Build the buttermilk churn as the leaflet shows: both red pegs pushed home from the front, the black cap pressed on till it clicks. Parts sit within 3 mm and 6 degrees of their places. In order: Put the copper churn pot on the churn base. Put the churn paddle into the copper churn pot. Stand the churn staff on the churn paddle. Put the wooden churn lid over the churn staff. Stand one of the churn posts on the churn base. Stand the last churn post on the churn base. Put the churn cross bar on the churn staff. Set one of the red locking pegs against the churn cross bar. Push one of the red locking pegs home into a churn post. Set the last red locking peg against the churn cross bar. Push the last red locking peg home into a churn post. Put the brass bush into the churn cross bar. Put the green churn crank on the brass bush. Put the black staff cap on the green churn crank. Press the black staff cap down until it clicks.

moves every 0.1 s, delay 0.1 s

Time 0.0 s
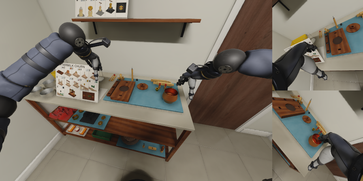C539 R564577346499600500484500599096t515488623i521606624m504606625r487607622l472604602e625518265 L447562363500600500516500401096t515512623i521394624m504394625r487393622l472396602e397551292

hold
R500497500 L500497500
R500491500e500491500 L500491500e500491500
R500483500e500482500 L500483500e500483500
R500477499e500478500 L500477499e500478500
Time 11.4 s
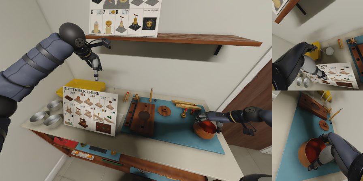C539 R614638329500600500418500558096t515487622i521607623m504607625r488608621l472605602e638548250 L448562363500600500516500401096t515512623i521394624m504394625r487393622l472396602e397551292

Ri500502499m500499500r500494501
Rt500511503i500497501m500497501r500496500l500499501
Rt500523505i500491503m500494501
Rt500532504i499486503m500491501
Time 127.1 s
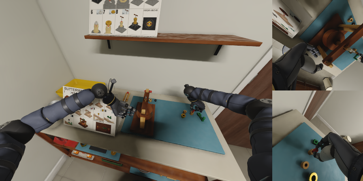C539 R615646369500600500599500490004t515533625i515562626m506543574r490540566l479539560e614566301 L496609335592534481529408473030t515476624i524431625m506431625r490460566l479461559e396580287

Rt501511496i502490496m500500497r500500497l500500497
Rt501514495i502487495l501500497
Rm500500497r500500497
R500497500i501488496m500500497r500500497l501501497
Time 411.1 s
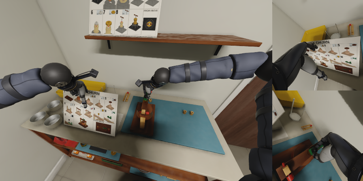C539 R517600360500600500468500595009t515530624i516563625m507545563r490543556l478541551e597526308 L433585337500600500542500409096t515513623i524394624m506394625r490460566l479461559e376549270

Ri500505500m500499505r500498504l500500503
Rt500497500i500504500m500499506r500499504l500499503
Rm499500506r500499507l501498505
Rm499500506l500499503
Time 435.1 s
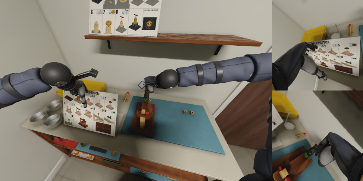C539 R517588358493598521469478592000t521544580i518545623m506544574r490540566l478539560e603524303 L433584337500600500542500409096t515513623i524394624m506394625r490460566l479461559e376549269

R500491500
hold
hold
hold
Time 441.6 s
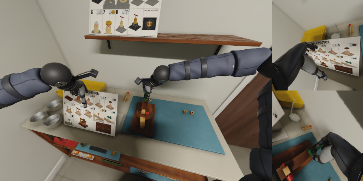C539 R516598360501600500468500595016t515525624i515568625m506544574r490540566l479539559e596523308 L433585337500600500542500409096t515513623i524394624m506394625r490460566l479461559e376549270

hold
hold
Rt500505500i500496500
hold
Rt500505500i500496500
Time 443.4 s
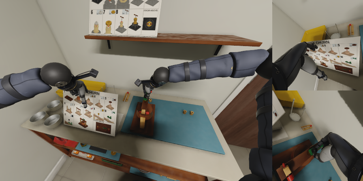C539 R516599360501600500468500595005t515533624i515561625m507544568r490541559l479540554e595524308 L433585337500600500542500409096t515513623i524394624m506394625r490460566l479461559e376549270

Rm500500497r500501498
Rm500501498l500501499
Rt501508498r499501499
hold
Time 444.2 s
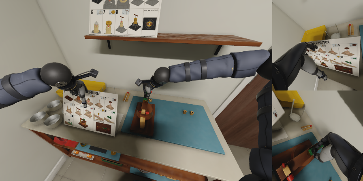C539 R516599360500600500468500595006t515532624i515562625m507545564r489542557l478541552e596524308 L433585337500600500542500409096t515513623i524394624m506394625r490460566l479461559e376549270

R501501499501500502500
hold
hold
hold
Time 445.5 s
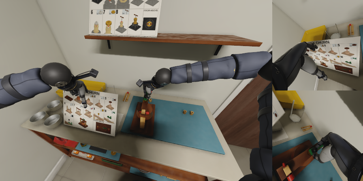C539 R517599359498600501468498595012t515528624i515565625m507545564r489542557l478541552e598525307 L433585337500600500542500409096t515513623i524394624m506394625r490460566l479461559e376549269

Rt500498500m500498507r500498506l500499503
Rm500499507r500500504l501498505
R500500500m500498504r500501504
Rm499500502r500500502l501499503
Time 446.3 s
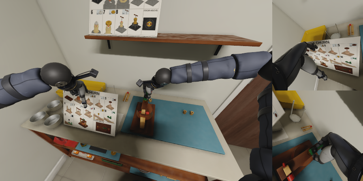C539 R516598359498600501468498595015t515525624i515569625m506543573r490542564l478539559e598525307 L433585337500600500542500409096t515513623i524394624m506394625r490460566l479461559e376549269

R501489498506500501500r500499501
R501493497509500502500
R502495496511501503500e507501495
R501497497510500502500
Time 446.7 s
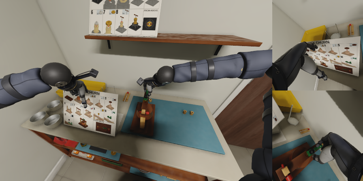C539 R517594359497600507468492594016t515525624i515569625m506543574r490540565l478539559e600524305 L433585337500600500542500409096t515513623i524394624m506394625r490460566l479461559e376549270

R500498497507500501500
R500498498504500501500
R500499500502500501500
hold
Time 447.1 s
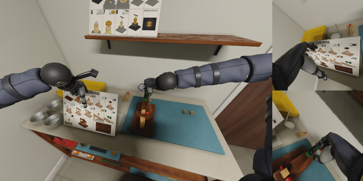C539 R517592358494598520469479593016t515525624i515569625m506543574r490540566l478539559e602525304 L433585337500600500542500409096t515513623i524394624m506394625r490460566l479461559e376549270

hold
hold
Rt506502501i500504501m500500502
Rt531517497i500519500m500501517r501497507l501500502
Rt548536483i503551490m498533547r499509536l499501519
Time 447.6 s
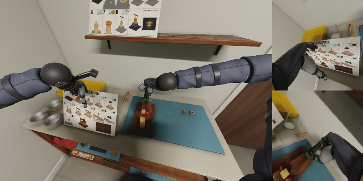C539 R517592358493598521469478592016t516525624i516570626m506543574r490540566l478539559e602525304 L433585337500600500542500409096t515513623i524394624m506394625r490460566l479461559e376549270

Rt544553466i505561478m497586541r494553553l492526542
Rt516559457i509550473m499604508r493597528l482570532
Rt493546464i509525480m501575480r494593494l483577507
Rt486524482i506507493m501522487r498545485l487551487
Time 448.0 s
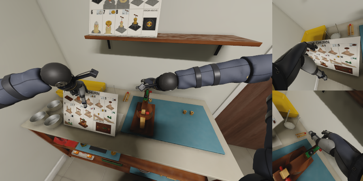C539 R517592358493598521469478592034t571588585i522637603m503637616r484612619l466586605e602525304 L433585337500600500542500409096t515513623i524394624m506394625r490460566l479461559e376549269

Rt490507496i501496504m500501498r500510492
Rt497492507i493472522m499478514r501490507l498504496
Rt494478512i491440528m500427511r502452515l502478512
Rt484464511i493421518m501407481r505413493l512437507
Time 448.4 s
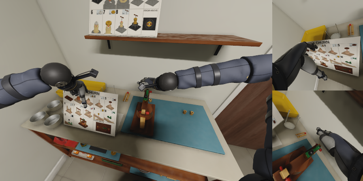C539 R517592358493598521469478592016t557598580i521624614m504633617r483631609l459617590e602525304 L433585337500600500542500409096t515513623i524394624m506394625r490460566l479461559e376549270

Rt472457501i497439505m503427455r506419456l518425478
Rt473464494i501469497m501470460r506456451l514449458
Rt481477494i501491498m501493483r502490471l508483468
Rt492492496i500497499m500498493l503498488
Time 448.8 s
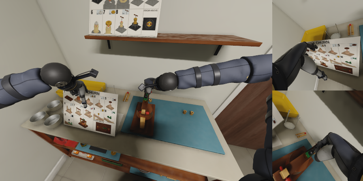C539 R517592358493598521469478592000t531555585i517554626m506545583r490541577l475540575e602525304 L433585337500600500542500409096t515513623i524394624m506394625r490460566l479461559e376549270

Rt496496498i500495499m500500495r500500495l501500495
R500502500m500500496
R500504500i500496499l500501497
R500506500t499499500i500499500
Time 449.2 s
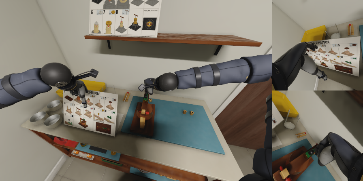C539 R517593358493598521469478592000t522545580i517548625m506544575r490540567l478538560e602525304 L433585337500600500542500409096t515513623i524394624m506394625r490460566l479461559e376549270

R500506500
R500506500
R500507499
R500508499
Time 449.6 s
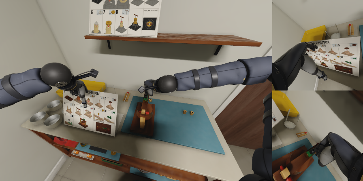C539 R517595359493598521469478592000t521544580i517547624m506544575r490540566l478539560e602527305 L433585337500600500542500409096t515513623i524394624m506394625r490460566l479461559e376549269

R500508499
R501511500
R502514500
R502515500
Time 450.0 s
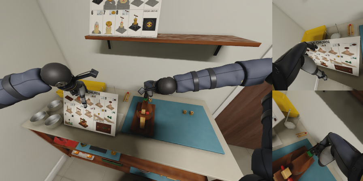C539 R517596359492597523469476592000t521544580i517548624m506544575r490540566l478539560e602528307 L433585337500600500542500409096t515513623i524394624m506394625r490460566l479461559e376549270

Ri500501500
hold
Ri500502501
Ri500501500
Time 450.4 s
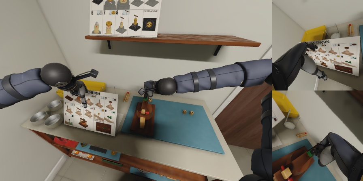C539 R516596359492597523469475592000t521544580i517547624m506544575r490540566l478539560e603529307 L433585337500600500542500409096t515513623i524394624m506394625r490460566l479461559e376549270

Ri500501500
Ri499502501
Ri500501500
R502512500i500502500
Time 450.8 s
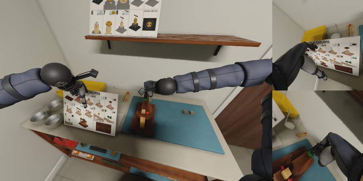C539 R516596359492597523469475592000t521544580i517548624m506544575r490540566l478539560e603529307 L433585337500600500542500409096t515513623i524394624m506394625r490460566l479461559e376549270

R502507500
R502502501
R501497501e502502499
R500492500e503503499
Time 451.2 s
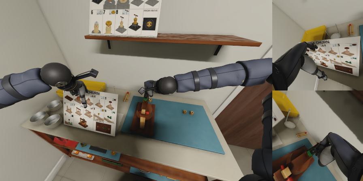C539 R517596358493597521469477592000t521544580i518547624m506544575r490540566l478539560e603528306 L433585337500600500542500409096t515513623i524394624m506394625r490460566l479461559e376549270

R500488500i499501500
R501488500i500501500
Ri500501500
Ri500501500
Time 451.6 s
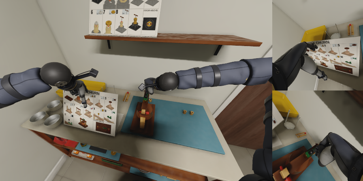C539 R517592358493598521469478592000t521544580i518546624m506544575r490540566l478539560e604528305 L433584337500600500542500409096t515513623i524394624m506394625r490460566l479461559e376549270

hold
Ri500501500
R499497499
R499489499i500501500
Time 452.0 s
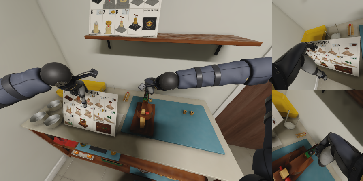C539 R517591358493598521469478593000t521544580i518545623m506544575r490540566l478539560e604528304 L433585337500600500542500409096t515513623i524394624m506394625r490460566l479461559e376549269

R500483500i499503501
R501483500
R500487500i500502501
R500493500i500502501
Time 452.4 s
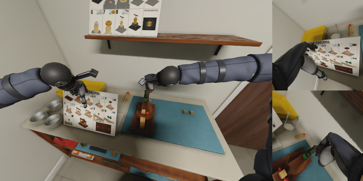C539 R517586358493598521469478592000t521544580i518546624m506544575r490540566l478539560e604526303 L433585337500600500542500409096t515513623i524394624m506394625r490460566l479461559e376549270

hold
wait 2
Rt500500505i499507502
Rt498495525i497524505
Rt496473541i497538503
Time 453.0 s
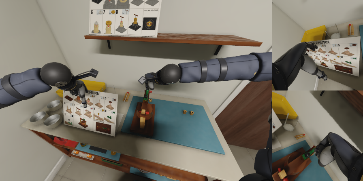C539 R517584358493598521469478592000t521544581i517548625m506544575r490540566l478539560e604525302 L433585337500600500542500409096t515513623i524394624m506394625r490460566l479461559e376549270

Rt495449536i499544499l501500500
Rt497453518i500536495
Rt498470501
Rt499488497
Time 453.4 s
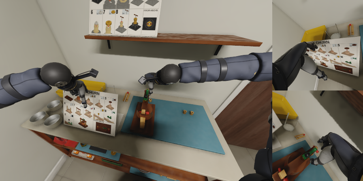C539 R517584358493598521469478592055t516500626i515597626m506544575r490540566l478539560e604525302 L433585337500600500542500409096t515513623i524394624m506394625r490460566l479461559e376549269

hold
hold
Rt500512501i500494500
Rt500518501i500489500
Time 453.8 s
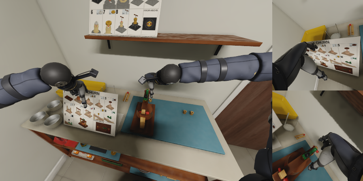C539 R517584358493598521469478592068t515489623i515602625m506544575r490540566l479539560e604525302 L433585337500600500542500409096t515513623i524394624m506394625r490460566l479461559e376549269

Rt500516501i500489500
Rt500514501i500489500
Rt500514500i500488500
Rt500513500i500488500
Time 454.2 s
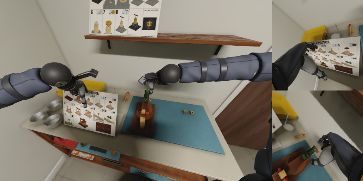C539 R517584358493598521469478592043t515508624i515589625m506544575r490540566l479539560e604525302 L433585337500600500542500409096t515513623i524394624m506394625r490460566l479461559e376549270

Rt500510500i500489500
Rt500504500i500492500
Rt501505499i501492499m500500499r500500499l500500499
Rt500499500i500498500m501500500l501500500
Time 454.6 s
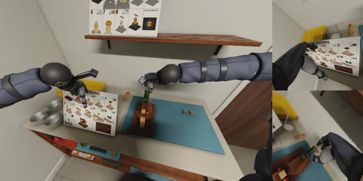C539 R517584358493598521469478592022t515521625i515573625m506543574r490540566l479539560e604525302 L433585337500600500542500409096t515513623i524394624m506394625r490460566l479461559e376549270

Rt500503500i499496500
Rt501511498i501488498m500500499r500500499l500500499
Rt500501500i500499500m499500500r500500501l500500501
Rt500506499i500494499r500501500l500501500
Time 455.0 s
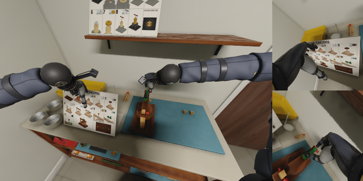C539 R517584358493598521469478592011t516528623i516564624m507543574r490540565l479539559e604525302 L433585337500600500542500409096t515513623i524394624m506394625r490460566l479461559e376549270

Rt499496501i499505501m500500501r500500501l500500501
hold
hold
hold
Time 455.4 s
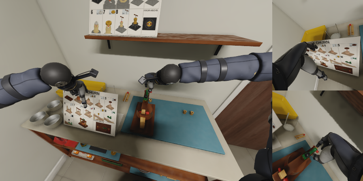C539 R517584358493598521469478592016t515525624i515569625m506543574r490540566l478539560e604525302 L433585337500600500542500409096t515513623i524394624m506394625r490460566l479461559e376549270

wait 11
R500501500498500499500
R499502501497500499500
R499503502496500499500
R499503501496500499500
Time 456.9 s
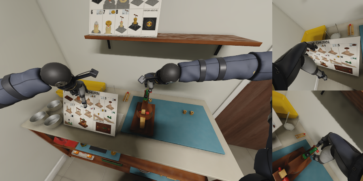C539 R517584358494598519469480593016t515525624i515569625m506543574r490540566l478539560e604525303 L433585337500600500542500409096t515513623i524394624m506394625r490460566l479461559e376549270

R500503501496500499500e495495501
R500502501497500499500
R499502501497500499500
R499502501496500499500
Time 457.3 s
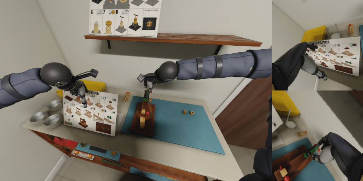C539 R517586359496599513468486594016t515525624i515569625m506543574r490540566l478539560e602523303 L433585337500600500542500409096t515513623i524394624m506394625r490460566l479461559e376549269

R499502501496500499500
R499503501497500499500
R500503501497500498500
R500502501496500498500
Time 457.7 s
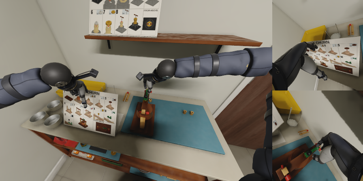C539 R516587359497600508468491594016t515525624i515569625m506543574r490540566l478539560e600523305 L433585337500600500542500409096t515513623i524394624m506394625r490460566l479461559e376549269

R499502501496500499500
R499503501497500499500
R500504501497500499500
R500505501
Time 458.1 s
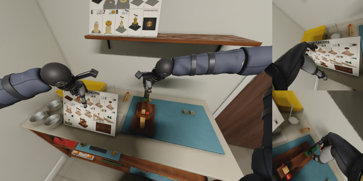C539 R516588359500600502468498595016t515525624i515569625m506543574r490540566l478539560e598523306 L433585337500600500542500409096t515513623i524394624m506394625r490460566l479461559e376549270

R500509500499500500500
R500513499
R500515500
R500515500
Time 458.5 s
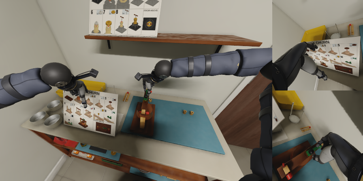C539 R516592359500600500468500595016t515525624i515569625m506543574r490540566l478539560e598525307 L433585337500600500542500409096t515513623i524394624m506394625r490460566l479461559e376549270

R500515500
R500512500e497503503
R500506500e497499501
R500501500500500500500
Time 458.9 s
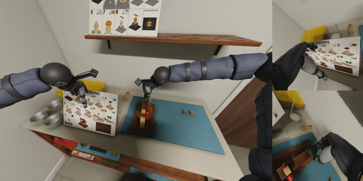C539 R516598359500600500468500595016t515525624i515569625m506543574r490540566l478539560e597527309 L433585337500600500542500409096t515513623i524394624m506394625r490460566l479461559e376549269

hold
hold
Rt500505500i500496500
hold
Rt500505500i500495500
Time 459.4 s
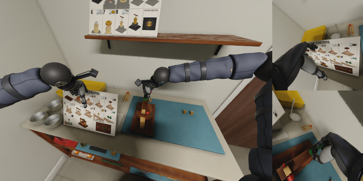C539 R516599360500600500468500595015t515526624i515568625m506543574r490540566l478539560e597527309 L433585337500600500542500409096t515513623i524394624m506394625r490460566l479461559e376549269

Rt500504500i500495500
Rt500504500i500495500
Rt500504500i500495500
Rt501505498i501495498m500500499r500500499l501500499
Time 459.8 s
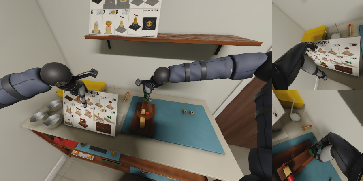C539 R516599360500600500468500595007t515531625i515563626m506543574r490540566l478539560e597527309 L433585337500600500542500409096t515513623i524394624m506394625r490460566l479461559e376549270

Rt501511496i502489496m500500497r500500497l501501498
Rt502517494i503484494l501500497
Rm500500497r500500497l501500497
Rt501514496i502486496m500500497r500500497l501500497
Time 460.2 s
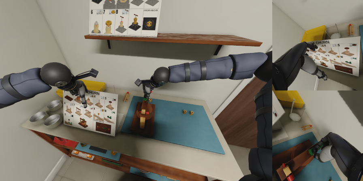C539 R516599360500600500468500595005t515532624i516561625m506544572r490540564l479539558e597527309 L433585337500600500542500409096t515513623i524394624m506394625r490460566l479461559e376549270

Rt501509498i501491498m500500497r500500497
R500499499t500506498i500494498m500500497r500500497l500500498
Rm500500497r500500497l500500498
R500499500m500500497l500501498
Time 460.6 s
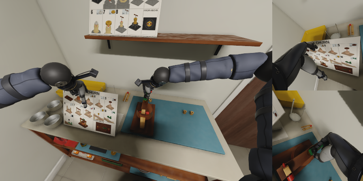C539 R516599359500600500468500595005t515532624i515561625m507544569r490540561l479539555e597526309 L433585337500600500542500409096t515513623i524394624m506394625r490460566l479461559e376549269

Ri501494498m500500497r500501498
hold
Rm500501498l500501499
Rt501507499r500501499
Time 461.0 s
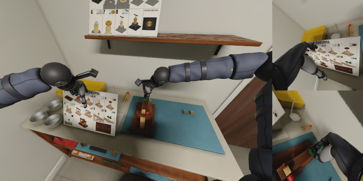C539 R516598359500600500468500595006t515532624i515562625m507544565r490541558l479540553e597526308 L433585337500600500542500409096t515513623i524394624m506394625r490460566l479461559e376549269

hold
R501501500
R501502500r499501499
R501502500
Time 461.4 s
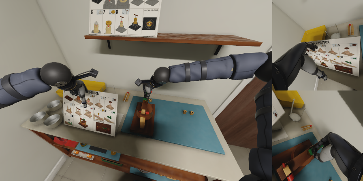C539 R516599360500600500468500595006t515532624i515562625m507545564r490541557l478541552e597527308 L433585337500600500542500409096t515513623i524394624m506394625r490460566l479461559e376549270

R501502500
hold
Rt501508498i501493498r500501500
Rt501507498m500500499r500501499
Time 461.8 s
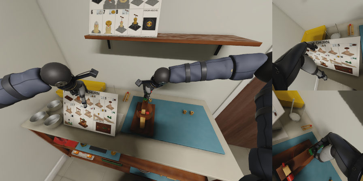C539 R517599360500600500468500595006t515532624i515561625m507545564r490542557l478541552e597527309 L433585337500600500542500409096t515513623i524394624m506394625r490460566l479461559e376549270

hold
Rt500504499i500496499
Rt500501500i500499500m500500501r500499500
Rt500499500i500501500m500500501
